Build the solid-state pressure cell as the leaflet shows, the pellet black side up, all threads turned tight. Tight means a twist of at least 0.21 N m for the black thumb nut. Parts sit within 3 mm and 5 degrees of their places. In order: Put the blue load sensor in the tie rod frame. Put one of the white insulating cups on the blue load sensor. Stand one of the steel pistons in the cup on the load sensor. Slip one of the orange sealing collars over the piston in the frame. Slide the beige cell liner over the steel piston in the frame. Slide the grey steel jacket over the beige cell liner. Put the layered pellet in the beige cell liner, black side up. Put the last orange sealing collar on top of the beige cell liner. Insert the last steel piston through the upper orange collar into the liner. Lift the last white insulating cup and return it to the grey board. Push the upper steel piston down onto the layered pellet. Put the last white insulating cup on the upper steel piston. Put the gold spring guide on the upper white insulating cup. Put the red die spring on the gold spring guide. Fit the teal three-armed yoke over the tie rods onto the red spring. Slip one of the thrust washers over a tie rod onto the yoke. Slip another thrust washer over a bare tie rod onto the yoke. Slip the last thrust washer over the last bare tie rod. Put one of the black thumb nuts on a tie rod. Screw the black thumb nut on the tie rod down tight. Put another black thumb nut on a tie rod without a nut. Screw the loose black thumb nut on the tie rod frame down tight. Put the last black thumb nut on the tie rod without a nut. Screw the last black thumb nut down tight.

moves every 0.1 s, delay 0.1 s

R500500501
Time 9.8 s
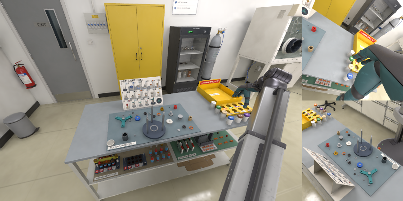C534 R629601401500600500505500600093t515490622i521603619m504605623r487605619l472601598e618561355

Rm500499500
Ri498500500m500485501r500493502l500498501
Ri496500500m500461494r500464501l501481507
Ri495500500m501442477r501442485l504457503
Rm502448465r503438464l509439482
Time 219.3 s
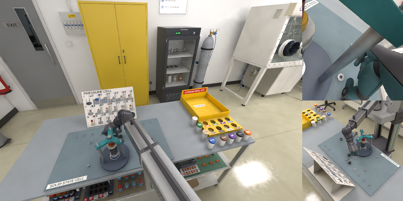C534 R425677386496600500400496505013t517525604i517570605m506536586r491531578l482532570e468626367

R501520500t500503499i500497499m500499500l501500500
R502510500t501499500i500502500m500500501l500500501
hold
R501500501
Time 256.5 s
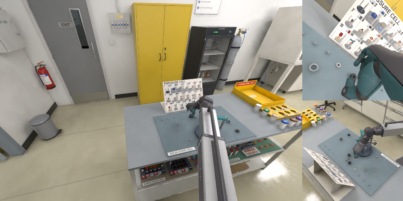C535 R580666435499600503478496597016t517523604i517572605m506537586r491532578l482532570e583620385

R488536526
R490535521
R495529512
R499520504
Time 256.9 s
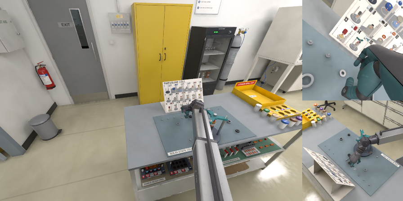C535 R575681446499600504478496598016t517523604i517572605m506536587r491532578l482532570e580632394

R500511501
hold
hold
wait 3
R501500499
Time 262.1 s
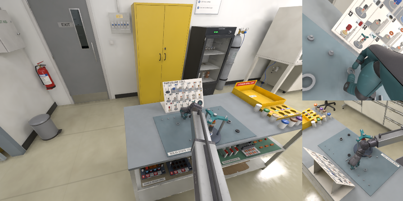C535 R576680445499600504478496597000t518533603i519559603m507533575r492529568l483531560e581631392

R517455485t500503500i500497499
R519455484
R515466488t500502501i500498500m500504512r499502510l499502510
R508485495t500504501i501496500
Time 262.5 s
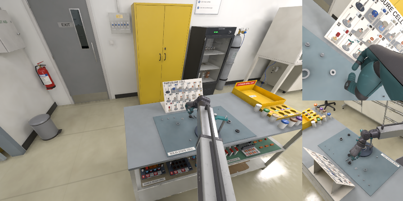C535 R583662439499600504478495598000t518535603i519556603m507533577r492529570l482531562e586615386

Rt500504501l500502509
Rt500504501
R498498502500501500500t500498500i499507502
R492494505500504500500t500494500i498511502
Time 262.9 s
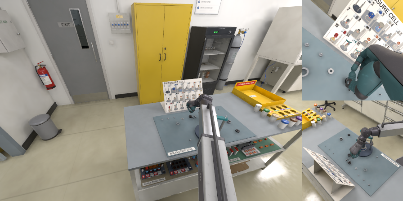C535 R583661439499600504479496598000t518539604i520554603m507537587r491531579l482532570e586614387

R486496509500506500500t500490500i498513502
R482509512500507500500t500489501i498511501
R483523512500507500500t499491500i498509501
R490532508500505500500
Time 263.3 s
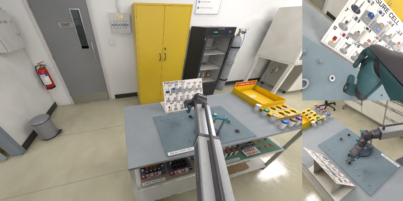C535 R576665443500600504489496599011t517527605i518569605m507537587r491531579l482532570e578617390

R496537503
R499537500t500499500
R500533500
R500525500
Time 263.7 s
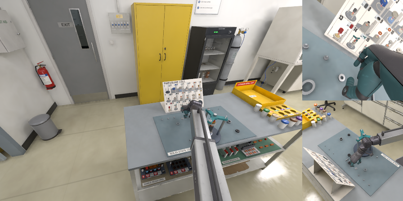C535 R575681444500600504490496599015t517525604i517572606m507537587r491531579l482532570e577630390

R501517500
hold
hold
R500500500
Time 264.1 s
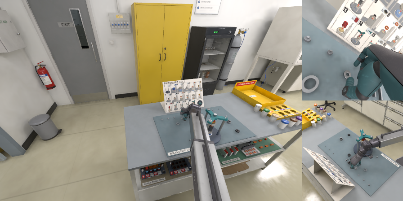C535 R575684444500600504490496599015t517524604i517572606m507537587r491531579l482532570e577634390

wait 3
R500501500
R500504500
R500505500
R500505500
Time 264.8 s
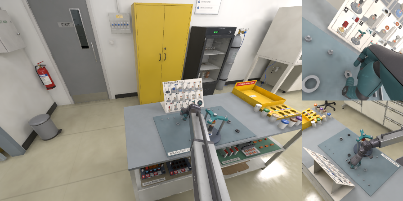C535 R574686444500600504490496599015t517524604i517572606m507537587r491531579l482532570e577635390

R500505500
R500506500
R501505501
R501505501
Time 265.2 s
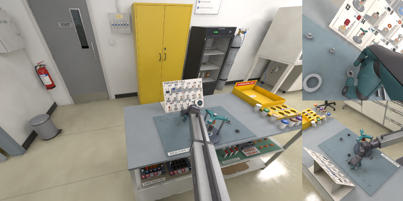C535 R574688444500600504490496599015t517524604i517572606m507537587r491531579l482532570e577637390

R500505500
R500505500
R501505500
R501505500
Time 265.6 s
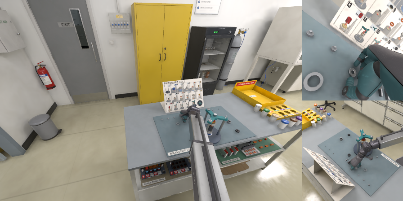C535 R574690444500600504490496599015t517524604i517572606m507537587r491531579l482532570e576639390

R500500500
Ri500499500
Rt500499500
hold
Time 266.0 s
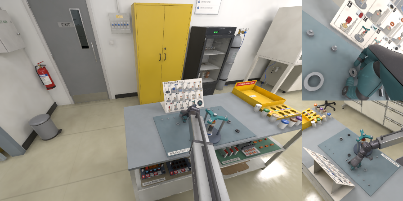C535 R574690444500600504490496599015t517524604i517571605m507537587r491531579l482532570e576639390

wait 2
Rt500503500i500497500
Rt501505500i501495499
R501501501
Ri500495499
Rt500502500i500496500
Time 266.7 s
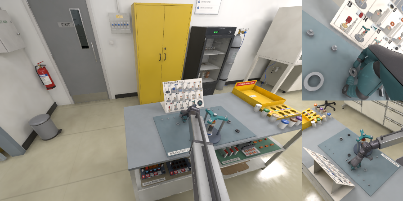C535 R574690444500600504490496599009t518528604i518567605m507537587r491531579l482532570e576639390

R500501500t500502500i501496500
Rt500503501i501496500
Rt500503500i501495499
Rt500504500i500495499
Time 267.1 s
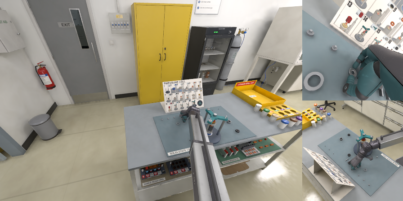C535 R574690444500600504490496599005t518529604i519562605m507537587r491531579l482532570e576639390

Rt500501499i500499499m500499499r500500498
Rt500502499i500498499m500498496r501499496l501499497
R501502501t500503498l501499496
Rt500504499i500496499m500498496r500499496
Rm500498496r500499496l501499496
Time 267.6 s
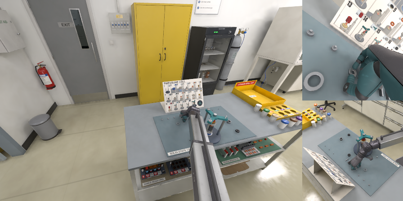C535 R574690444500600504490496599002t518531604i518561604m507535583r492531576l482531567e577639390

Rm500498496r500499496l501499496
Rt500503498m500499496r500499496
Rm500499496r500499496l501500498
R501497500
